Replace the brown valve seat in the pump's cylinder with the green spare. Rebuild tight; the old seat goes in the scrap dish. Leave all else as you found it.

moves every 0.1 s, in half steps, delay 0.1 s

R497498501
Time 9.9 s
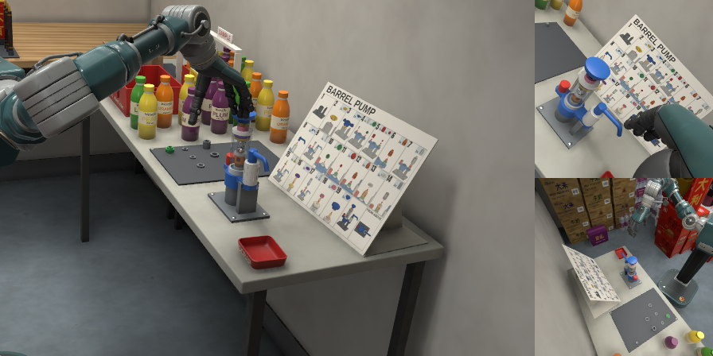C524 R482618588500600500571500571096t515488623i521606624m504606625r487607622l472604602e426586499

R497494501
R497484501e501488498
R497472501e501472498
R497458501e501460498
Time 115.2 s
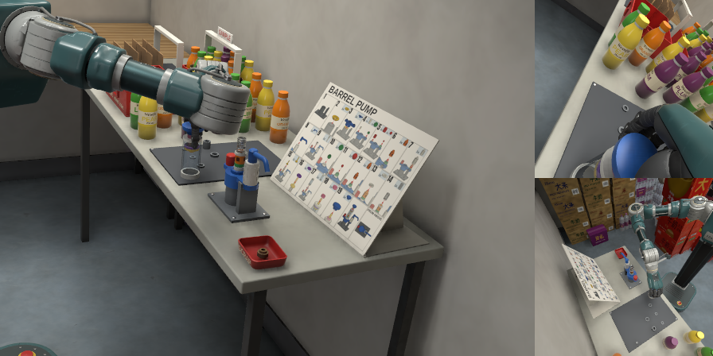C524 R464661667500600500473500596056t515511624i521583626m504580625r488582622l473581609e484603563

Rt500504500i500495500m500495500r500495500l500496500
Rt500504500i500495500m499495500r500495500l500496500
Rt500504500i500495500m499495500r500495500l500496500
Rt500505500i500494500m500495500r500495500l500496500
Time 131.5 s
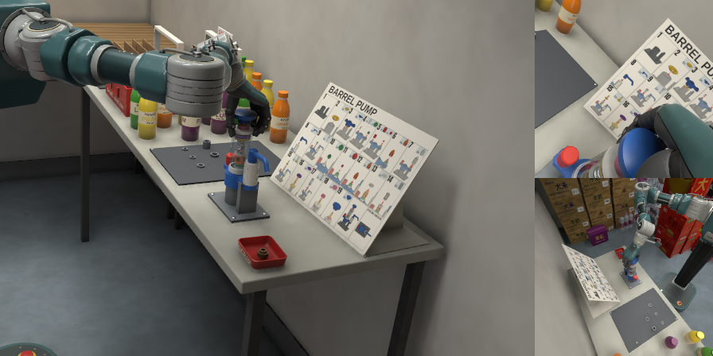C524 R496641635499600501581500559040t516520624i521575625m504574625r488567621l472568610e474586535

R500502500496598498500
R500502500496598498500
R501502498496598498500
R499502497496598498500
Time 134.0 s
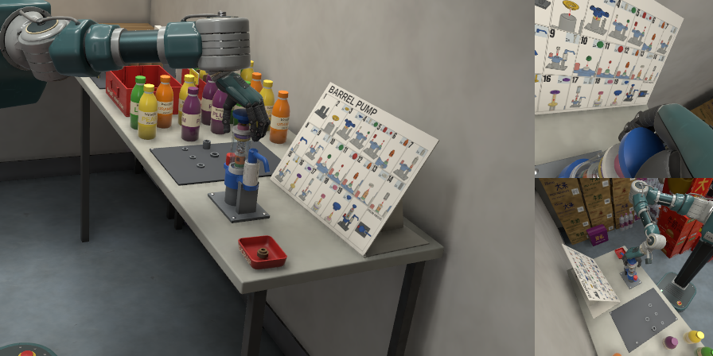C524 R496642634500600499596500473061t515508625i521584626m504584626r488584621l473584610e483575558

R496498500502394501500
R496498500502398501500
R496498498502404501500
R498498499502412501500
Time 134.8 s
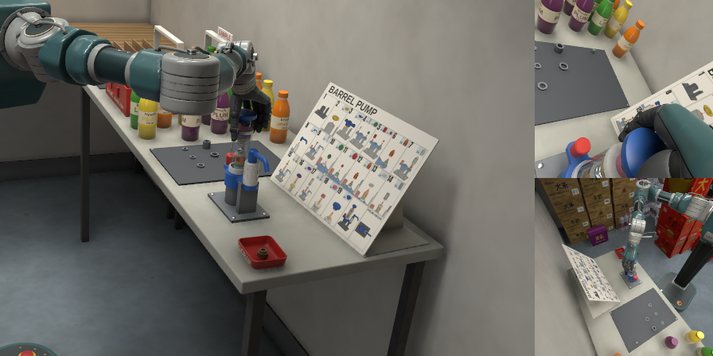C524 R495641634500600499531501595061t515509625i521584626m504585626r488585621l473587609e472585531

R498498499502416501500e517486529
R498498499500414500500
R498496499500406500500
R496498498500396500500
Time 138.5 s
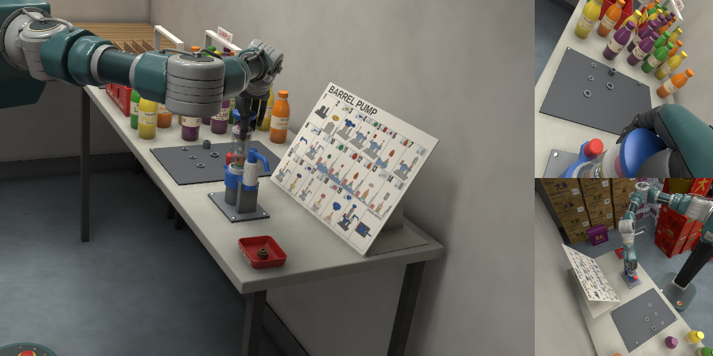C524 R496641634500600499496501600040t515520624i521574625m504575626r488567621l472569609e473587533

R500502500499596497500
R500502500499598497500
R499504502498598499500
R499502502496598498500
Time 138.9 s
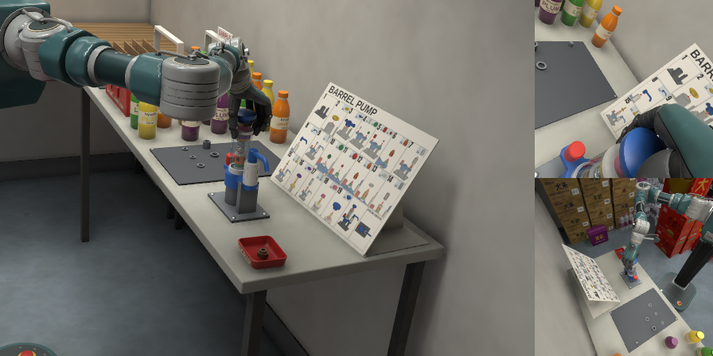C524 R496641635500600500562500578040t516520624i521574625m504575626r488567621l472569609e473587532

R500502500496598498500
R502502501496598498500
R500502500498598499500
R500502500498598499500
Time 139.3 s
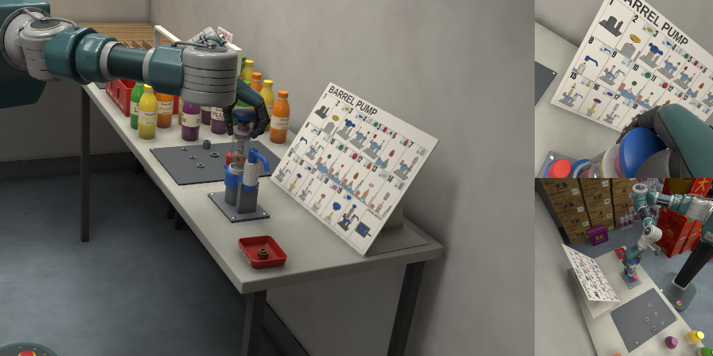C524 R496641635500600500598500519040t516520624i521574625m504575626r488567621l472569609e480584547

R500502500498598499500
R501502498496598500500
R499502497497598501500
R496502498497592501500
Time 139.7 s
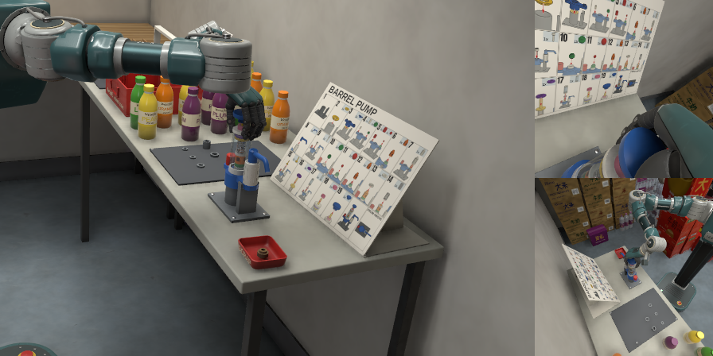C524 R497641635500600501586500449040t515520624i521574625m504575626r488567621l472569609e485585566

R496502498497578501500
R496500498498554499500
R496500498498526499500
hold
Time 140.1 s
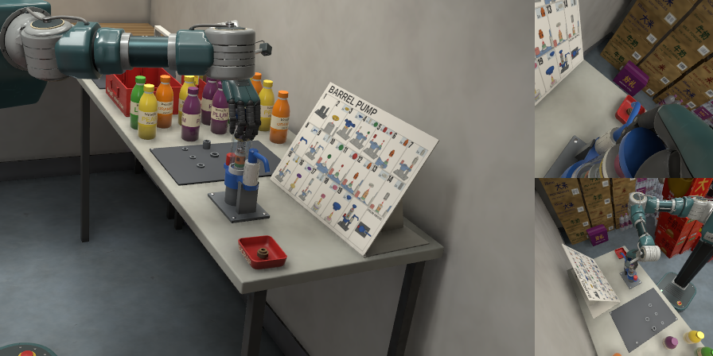C524 R497642635500600500549500413040t515520624i521574625m504575626r488567621l472569609e486581577

hold
R496500498499500502500t503528492i499483496m501489497e498486504
Rt501511498i500494499m500496499e498484504
Rt500499500i500501500m500501500e498484504
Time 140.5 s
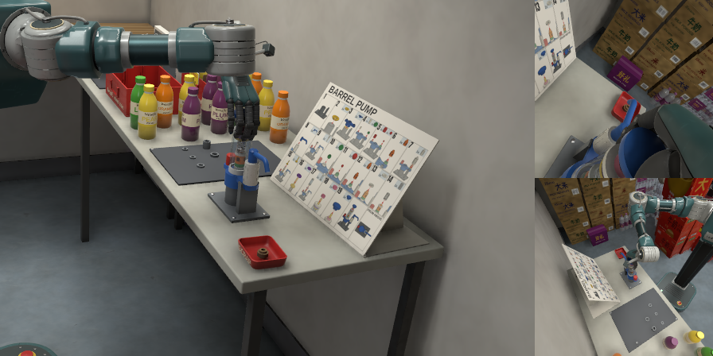C524 R497642635501600500543500410040t515520624i521574625m504575626r488567621l472569609e486579577

R497500501500496500500t500499500i500501500m500501500r500502500l500502500e498486499
R497500501500474500500t500499500i500502500m500502500r500503500l500503500e495472497
R497500501500448500500t500499500i500502500m500502500r500503500l500503500
R496498500500420500500t500495500i500505500m500505500r500506500l500506500e494482454
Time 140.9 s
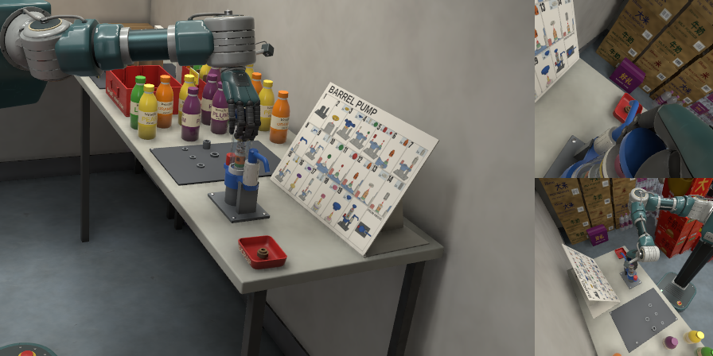C524 R497642635500600500546500411044t515517624i522576626m504576626r488568621l472570609e485575577

R496498500500400500500t499489500i499509500m500509500r500514500l500515500
R496498500500392500500t500492500i499507500m500506500r500514500l500513500
R496498500500390500500t500496500
R495498502500388500500t500501500l500503500
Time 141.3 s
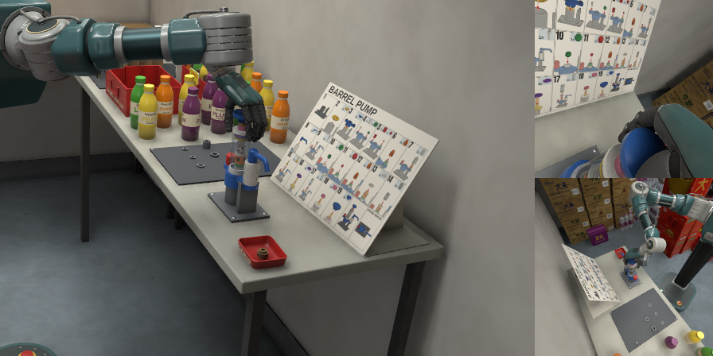C524 R497642635500600500593500464061t515508624i521584626m504584626r488581622l472584609e484574564

R496498500500390500500l500501500
R496498500500394500500m500500499
R496498498502396501500
R496498498502404501500
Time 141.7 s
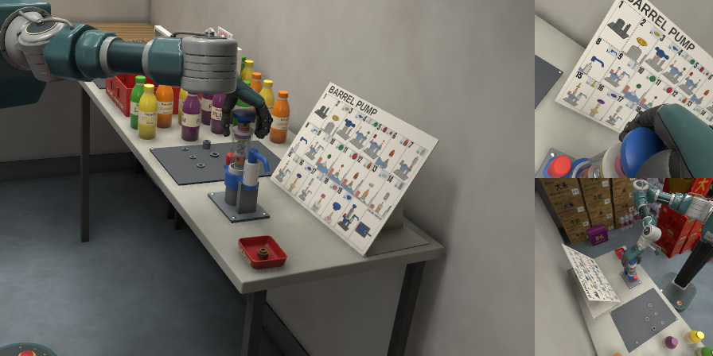C524 R496642635500600499594500533061t515509624i521585626m504584626r488585621l472587609e477580542

R498498499502412501500
R498498499501418503500e482508473
R498498499501420503500
R498498499502420501500
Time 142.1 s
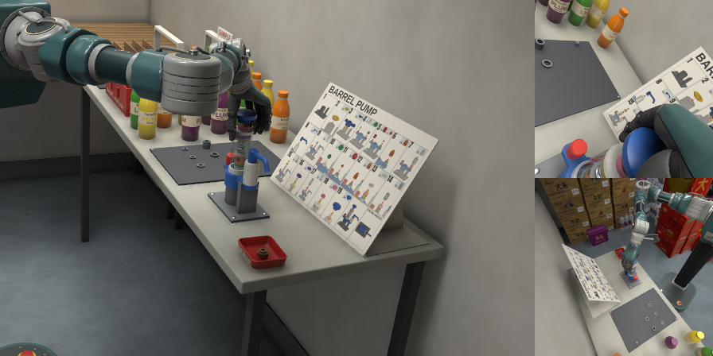C524 R495642634500600499545501589061t515509624i521585626m504584625r488585621l472587609e472585532

R496498498502420501500e508492515
R498496499503416499500
R498496499501414498500
R496498498500406500500
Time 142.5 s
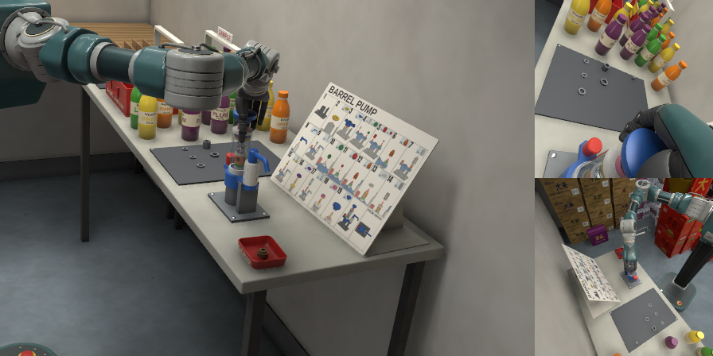C524 R496641634500600499487501599061t515509624i521585626m504584625r488585621l472587609e474583535

R496498498499396502500e534484574
R498498499501390503500
R497498501502388501500
R497498501500388500500e529492602
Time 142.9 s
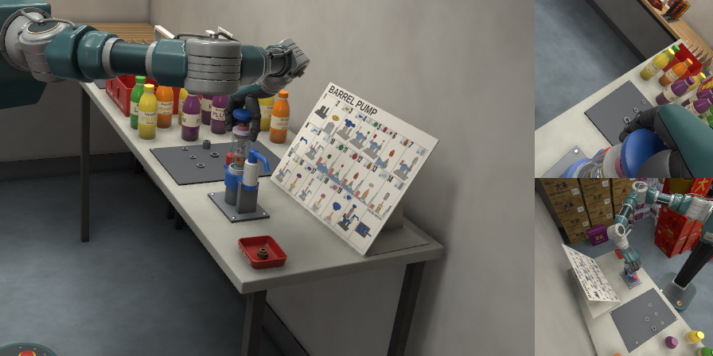C524 R496641633500600499424501565061t515509624i521585626m504584625r488585621l472587609e481581549

R498498499498388499500
R498498499498388499500e514492595
R498500499498388499500
R498498499498402499500e502488566
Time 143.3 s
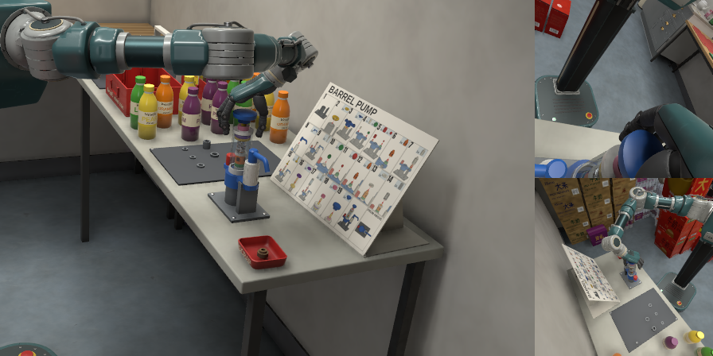C524 R496641634500600500401500488061t515509624i521585626m504584625r488585621l472587609e485579569

R498498499498422499500
R498498499498452499500
hold
hold
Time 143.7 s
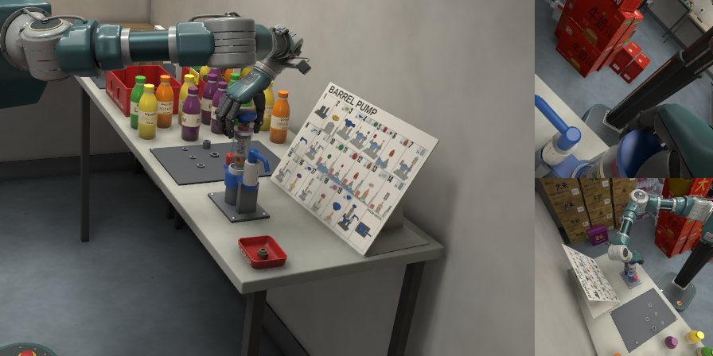C524 R496641634499600500423499436061t515509624i521585626m504584625r488585621l472587609e486577579

hold
Rt500501500i500499500m500499500r500499500l500498500
Rt500507500i500494500m500493500r500493500l500493500
Rt500512500i500489500m500488500r500488500l500488500
Rt500512500i500488500m500488500r500488500l500488500
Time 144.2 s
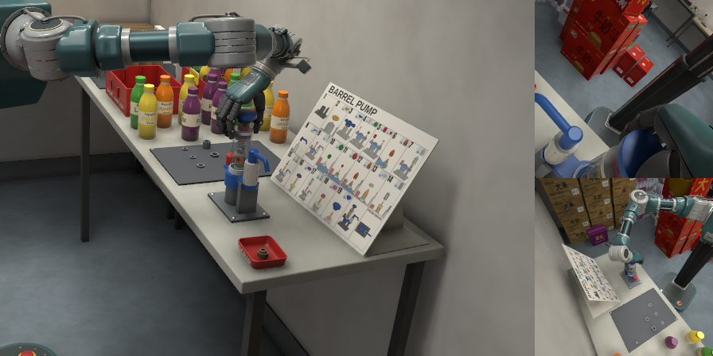C524 R497641634500600499424499435057t515511624i521583626m504583625r488583621l472583609e486577580

Rt500502500i500488500m500488500r500488500l500488500
R496498498501516498500t500501500i500498500m501500500r500496500l500497500
R496500498501540498500t501516497i500493498m501498499
R498502499501566498500t503532492i499488497m501496498
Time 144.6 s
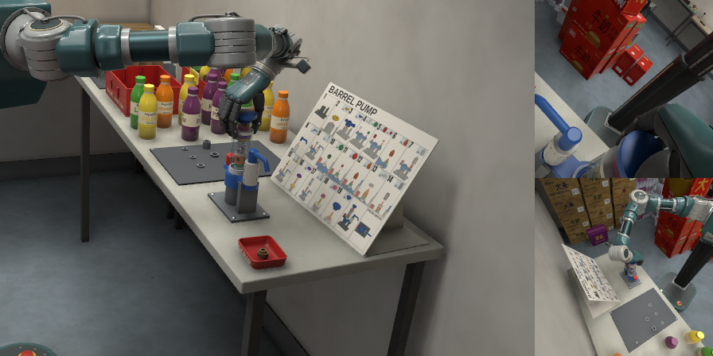C524 R496641634500600499421500439044t515515625i521573626m504573626r488569622l472570609e486578579

R497502501500584500500t504537488i499483495m500492497
R496502498500594500500t504534489m500491497
R494500499501596498500t504534489i499478494m500487496r500497500l500497500
R494500499501596498500
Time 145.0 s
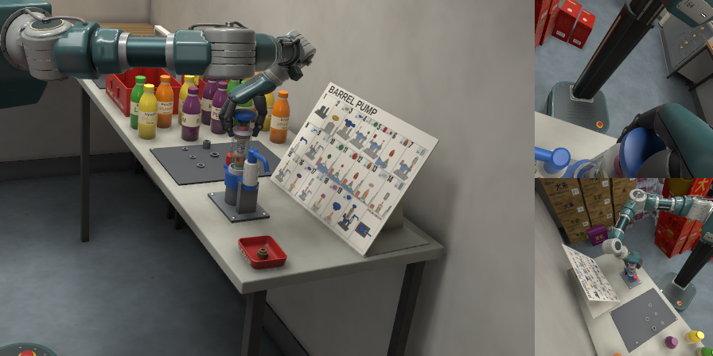C524 R497642634500600499400500491040t515520624i521575625m504575625r488570622l472572609e485581569

R494500499501596498500
R496502500501596498500
R496502500501596498500
R496502500501596498500
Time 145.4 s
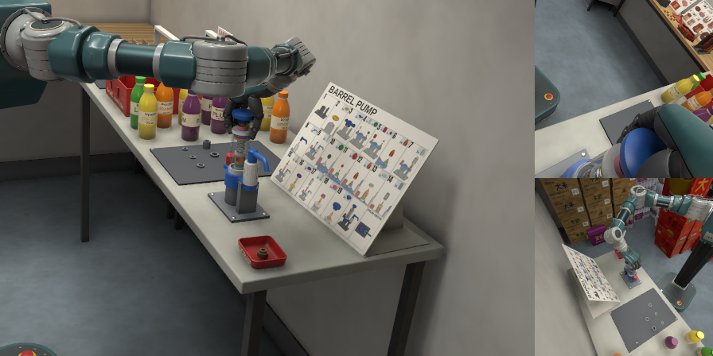C524 R496642634500600499419501558040t515520624i521575625m503575625r488567622l472569609e482584551

R496502503499596497500
R496502503499596497500
R497502501499596497500
R497502501501596498500
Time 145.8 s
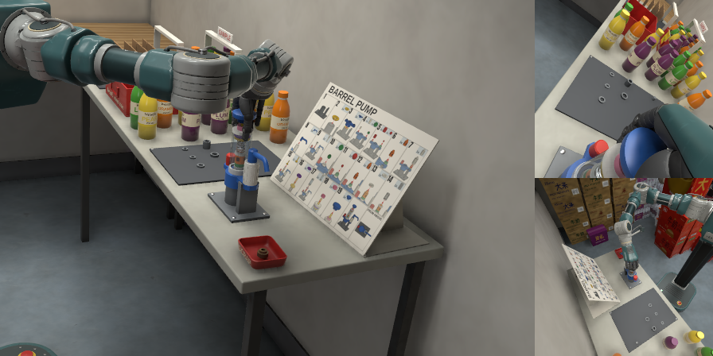C524 R496642634500600499476501597040t515520624i521575625m503574625r488567622l472569609e475586536

R497504501498596499500
R497502501498596499500
R499502502498598499500
R499502502499598497500
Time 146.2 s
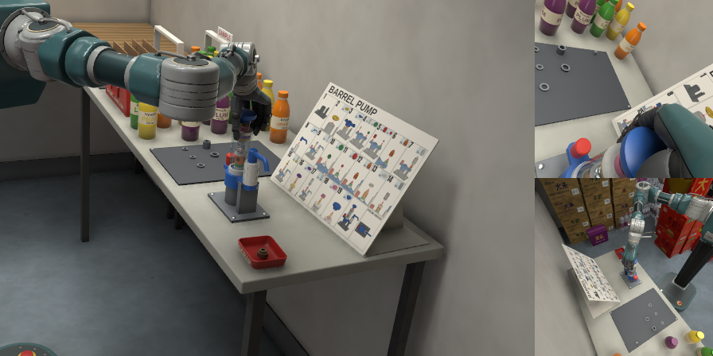C524 R496642634499600499544501590040t515520624i521575625m503574625r488567622l472569609e472587531

R499502502499594497500
R499502502498584499500
R501502503496572498500
R499502502496558498500
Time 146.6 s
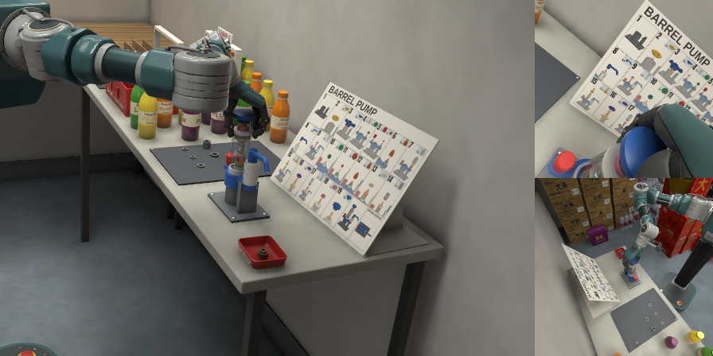C524 R496642635500600501590500543040t515520624i521575625m503574625r488567622l472569609e477585540

R500502500498546499500
R500502500498538499500
R500502500498532499500
R498500499497526501500
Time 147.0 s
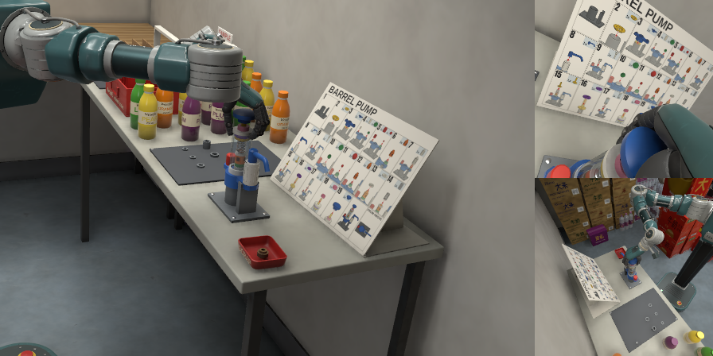C524 R496642635500600501600500508040t513520624i521574625m503574625r488567622l472569609e481584550

R499500497497520501500t508535489i499479495m501487497
R499502497498518499500
R498502499498516499500
R498502499497512501500
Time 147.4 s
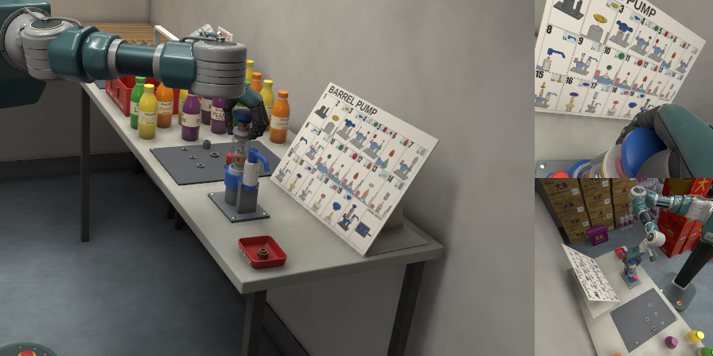C524 R496642635500600500600500494040t511519624i522574625m504575625r488567622l472569609e483584555

R498502499497508501500t510535489
hold
R496502498500506500500
R498500499500506500500t511535489
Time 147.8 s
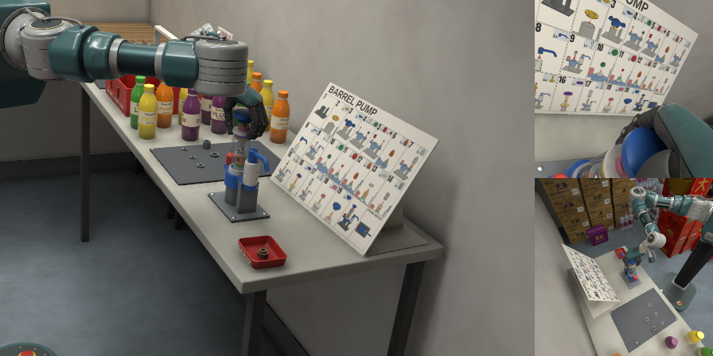C524 R496642635500600500599500487040t512520624i522574625m504575625r488567622l472569609e483584557

R498500499497506501500
R498502499497506501500
R498502499500508500500
R498500499
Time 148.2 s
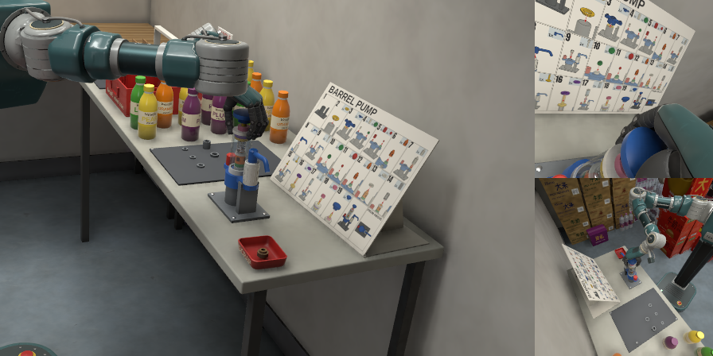C524 R496642635500600499599500484040t513519624i522574625m504574625r488567622l472569609e484584557

R498500499500506500500t511535488
R498500499500506500500
R497500501500508500500
hold
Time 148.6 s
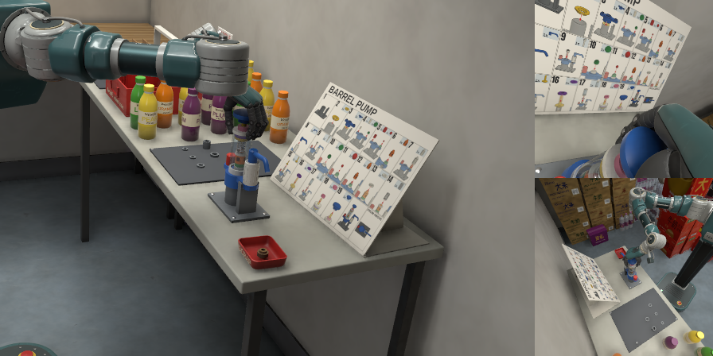C524 R496642635500600500598500480040t515519624i522574625m504574625r488567622l472569609e484584558

R497502501497506501500
R497502501497508501500
R497500501500508500500
hold
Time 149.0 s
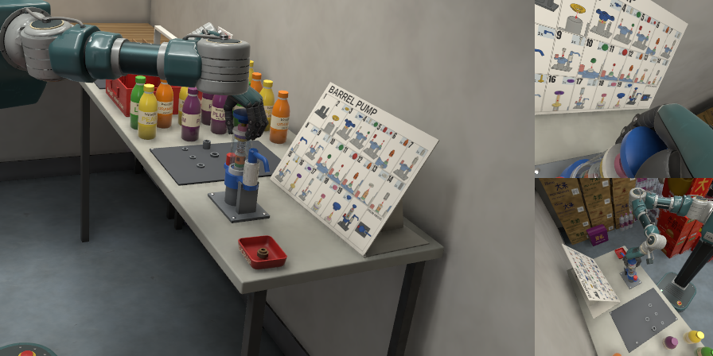C524 R496642635500600499597499477040t514519624i522574625m504574625r488567622l472569609e484584560

R496502498500506500500
R496502498500508500500
R498500499500508500500
R498500499499508502500
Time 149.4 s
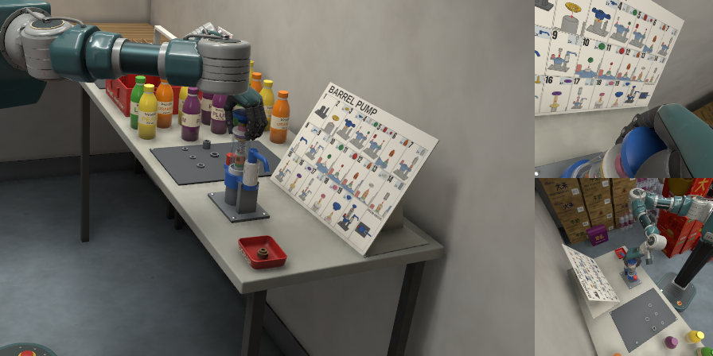C524 R496642635501600500597499474040t515519624i522574625m504575625r488567622l472569609e484584560

R498502499499508502500
R496502498500508500500t511535489i497479495m500486496
hold
R497502501500508500500
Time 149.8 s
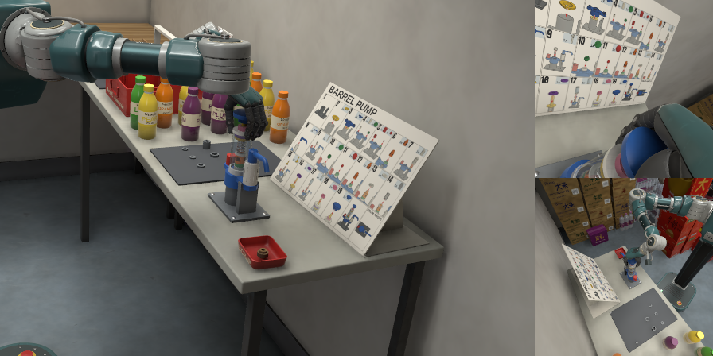C524 R497642635501600499595499470040t514519624i522574625m505575625r488567622l472569609e484584561

R498498499500500500500
Rt513536488
R496500498
hold
